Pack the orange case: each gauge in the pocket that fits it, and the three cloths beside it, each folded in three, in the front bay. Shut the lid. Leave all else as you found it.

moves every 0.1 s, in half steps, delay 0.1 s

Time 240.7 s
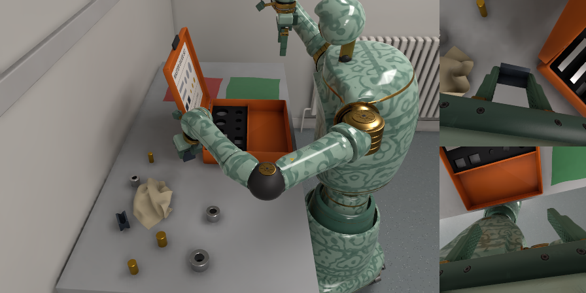C538 R554626547501600500507500600110e562601612 L470687476476588541587500550044e526644397

L573476497500472500500
L571482506500472500500
L568486515502472498500
L560492526502470498500
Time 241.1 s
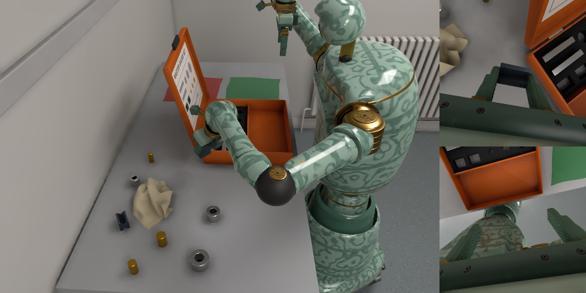C538 R554626547501600500507500600110e562601612 L484682476469588536576501565044e530641391

L555496538500470500500
L547500552500470500500
L543502561500470500500
L540504565500468500500
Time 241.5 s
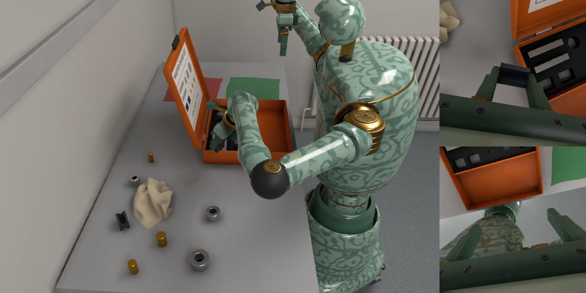C538 R554626547501600500507500600110e562601612 L495682483462588529560500580044e526640396

L538506566500468500500
L536506566500470500500
L536506568500470500500e472472602
L538506568500470500500e481456606
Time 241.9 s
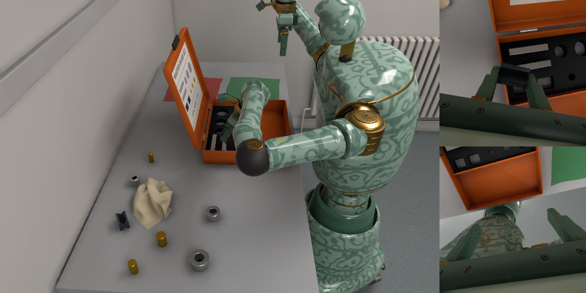C538 R554626547501600500507500600110e562601612 L503683497457588519540500592044e518638415

L538504566500470502500e491448606
L537506562500470502500e498458602
L534512556500472500500e503474597
L525524544500480500500e505490573
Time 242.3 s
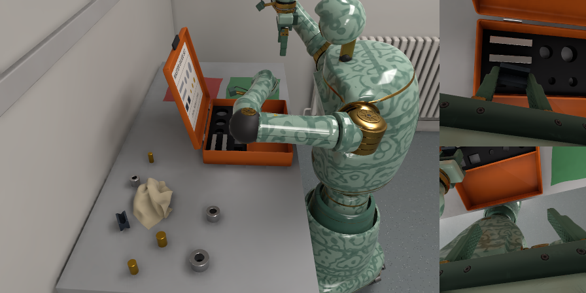C538 R554626547501600500507500600110e562601612 L510685511453588508519500598044e516629437

L516532529502486500500e506502552
L509536514e504506528
L507536505e501506514
L502534500500500500500e500508508
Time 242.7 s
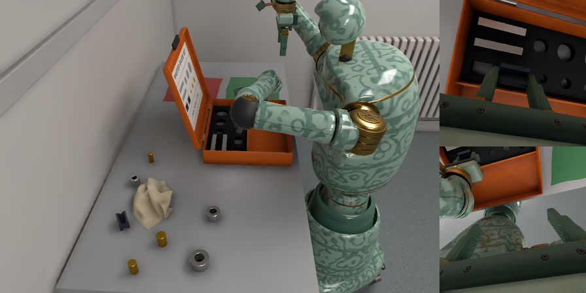C538 R554626547501600500507500600110e562601612 L514692518453588503507500600044e517629449

L502530500
L502520500
L502512500
hold
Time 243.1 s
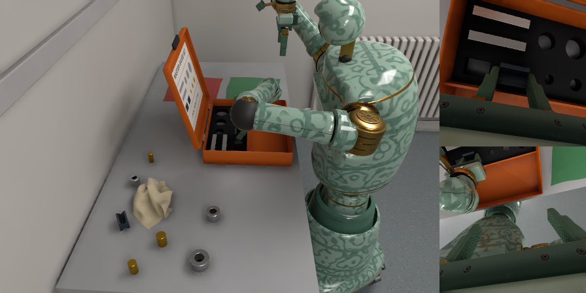C538 R554626547501600500507500600110e562601612 L514699518453588503507500600044e517631451

hold
hold
L502500498
L500502498
L500506500
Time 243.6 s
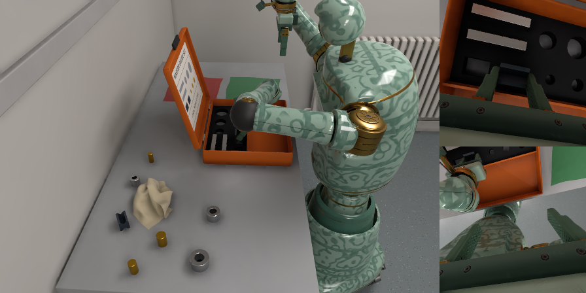C538 R554626547501600500507500600110e562601612 L514700518453588503507500600044e517632451

L500508500e504494507
L502510500e504490507
L502508500e501492504
L502510500e501500506
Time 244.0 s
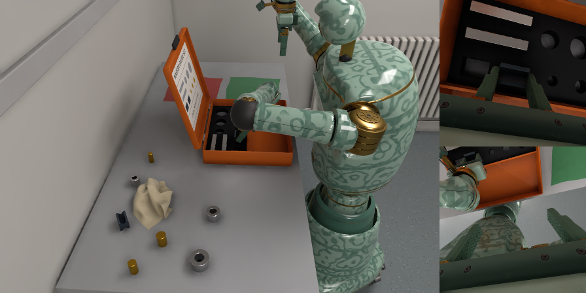C538 R554626547501600500507500600110e562601612 L514702518453588503507500600044e517631451

L500508500
L502506500
L502504500
hold
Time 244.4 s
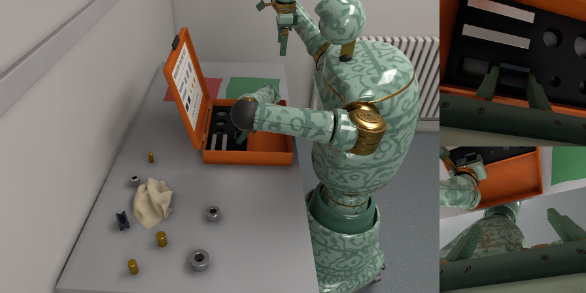C538 R554626547501600500507500600110e562601612 L514704518453588503507500600044e517632452

hold
L500504500498500500510
L500504500498500500507
hold
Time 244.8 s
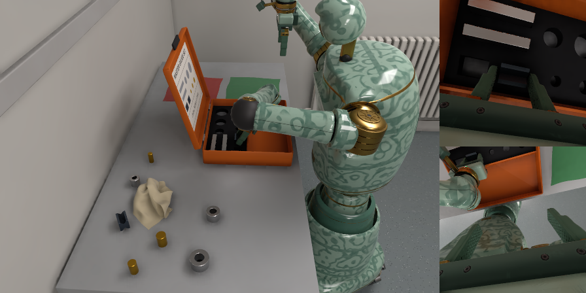C538 R554626547501600500507500600110e562601612 L514704518453588503507500600053e517632452

hold
L502504498500500500500
hold
hold
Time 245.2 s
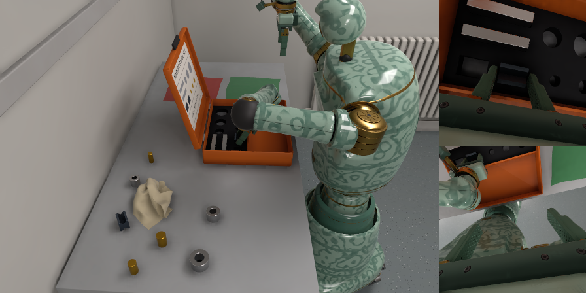C538 R554626547501600500507500600110e562601612 L514704518452588504507499600051e517632452

L502498498
L502490498
L504476499
L506462499
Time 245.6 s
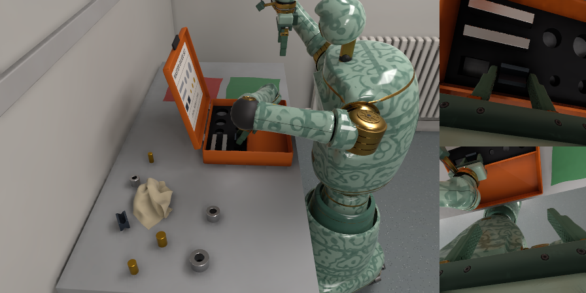C538 R554626547501600500507500600110e562601612 L514703518453588504507500600051e517631452

L507452496500502500500
L506448491498506498500
L499454476497512495500
L494464462496520491503
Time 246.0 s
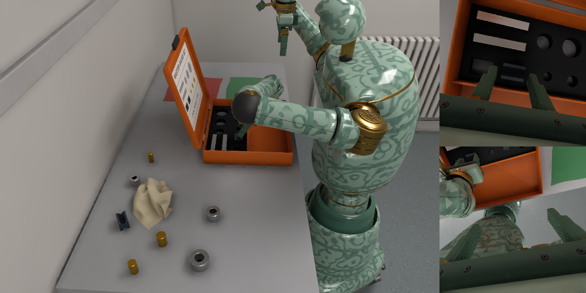C538 R554626547501600500507500600110e562601612 L515693516454588504510501599051e518625450

L490474449496526489500
L488484441494530489500
L485486438494532489500
L485486438493532487500
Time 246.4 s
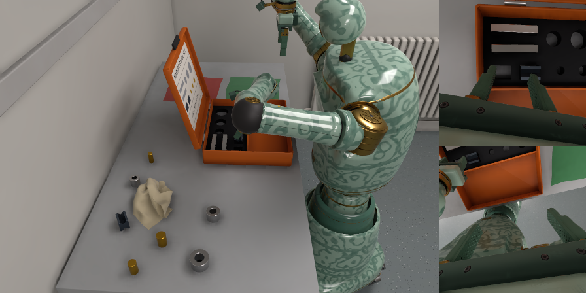C538 R554626547501600500507500600110e562601612 L513689505462592509530503595054e517622435

L487486437493532487500
L488486439493532487504
L487486437493532487500
L487486437493532487500
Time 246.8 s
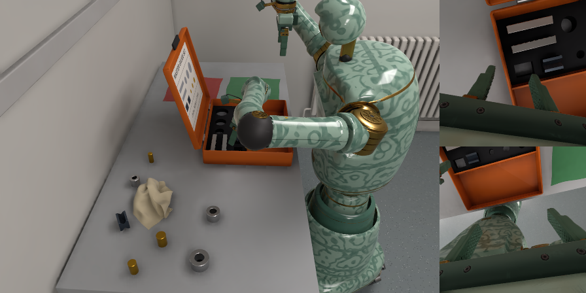C538 R554626547501600500507500600110e562601612 L510686492473595513552503586058e520621417

L487488437491532487500
L485488436492534489503
L485490436492534489500
L483492434492532491500
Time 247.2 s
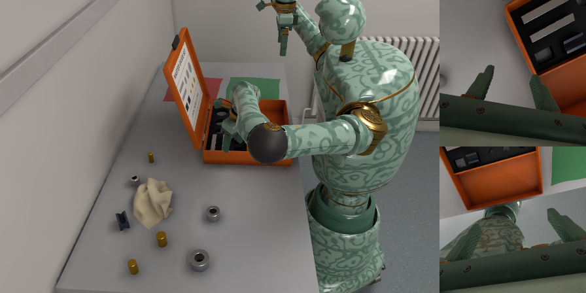C538 R554626547501600500507500600110e562601612 L507683479484598513571502570061e525620403

L482496430493532493500
L479498429493534495503
L479500429491534496500
L479502429491534496500
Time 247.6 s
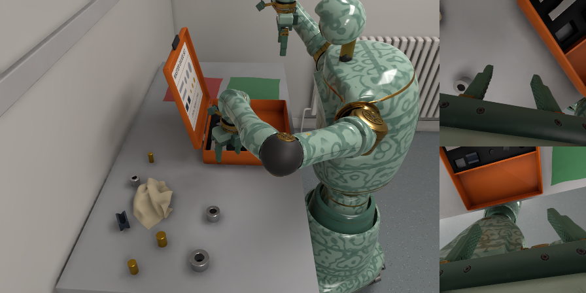C538 R554626547501600500507500600110e562601612 L503682464491599511586502551064e532619392

L477502427491536498500
L477502427491536498503
L479504427491534498500
L477504427491534498500
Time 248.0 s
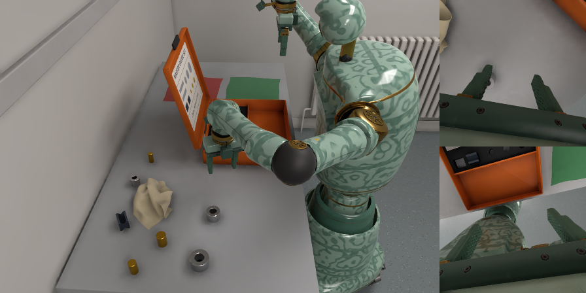C538 R554626547501600500507500600110e562601612 L498683449496600507596502528067e537619386

L477502427491534498500
L477504429491534498503
L481510435491532498500
L483520444494526499500
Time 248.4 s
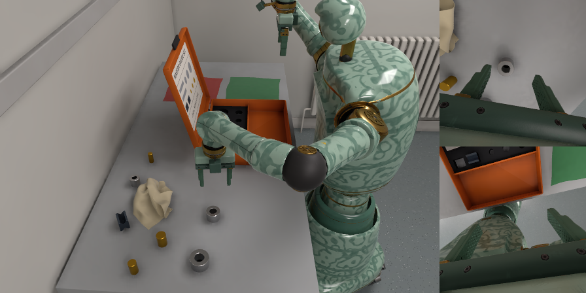C538 R554626547501600500507500600110e562601612 L493684434499600502600501503070e542620381

L489534464496518499500
L496548480
L499548494498504500500
L500540500
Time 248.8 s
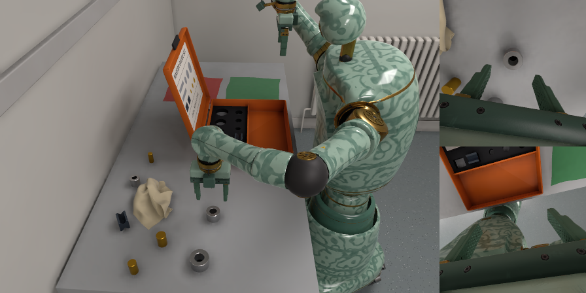C538 R554626547501600500507500600110e562601612 L491693427500600500600500492070e542622379

L500528502e495506503
L502518500
L502508500
hold
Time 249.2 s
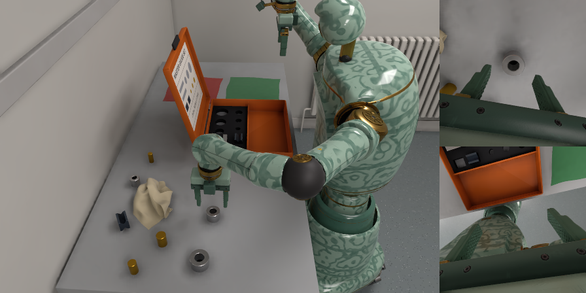C538 R554626547501600500507500600110e562601612 L491698427500600500600500492070e541624380

hold
hold
L500502500
L500506500500500500497
L502514502
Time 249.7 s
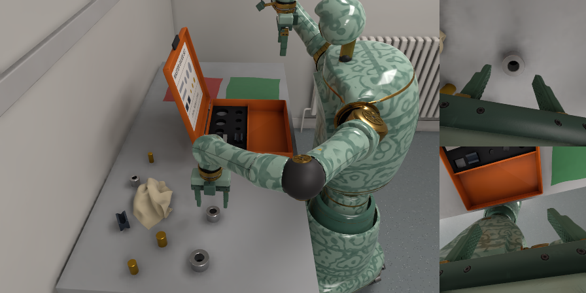C538 R554626547501600500507500600110e562601612 L490699427500600500600500492070e541625380

L502522502500500500496
L502530502
L500534502
L502532502502498500500
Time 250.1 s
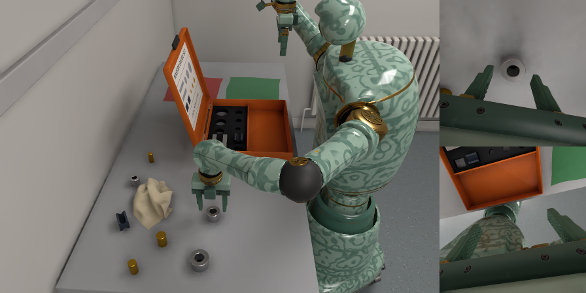C538 R554626547501600500507500600110e562601612 L491704428500600499600500492063e540627380

L502526502502498500497
L502518500
L500512500
hold
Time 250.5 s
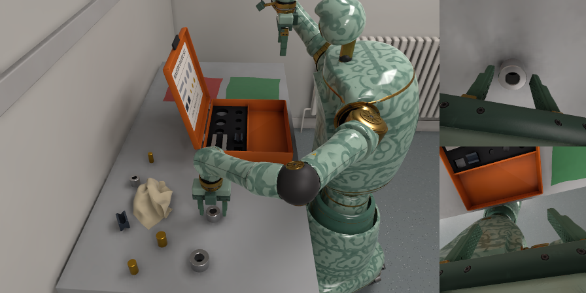C538 R554626547501600500507500600110e562601612 L491709428500600500600500493060e539630381

hold
hold
L500498500500500500460
L500498500500500500460
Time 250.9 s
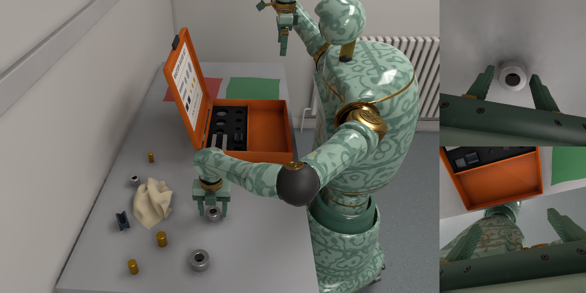C538 R554626547501600500507500600110e562601612 L491710428500600500600500493058e539630381

L500498500500500500460
L502498500500500500490
L502498500500500500490
L502498500500500500490
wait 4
L502494502
L502486502
L502472502
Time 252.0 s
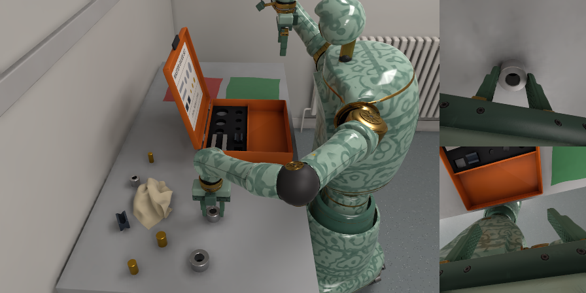C538 R554626547501600500507500600110e562601612 L491710428500600500600500493043e539630381

L503460504
L505446505
L510438508
L517436515500502500500
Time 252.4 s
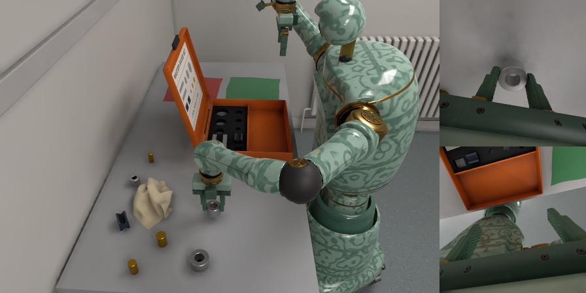C538 R554626547501600500507500600110e562601612 L491702429500600500600500493043e541627380

L525440523498506500500
L538450535498508500500
L546460544500510500500
L553468550500512500500e500478508
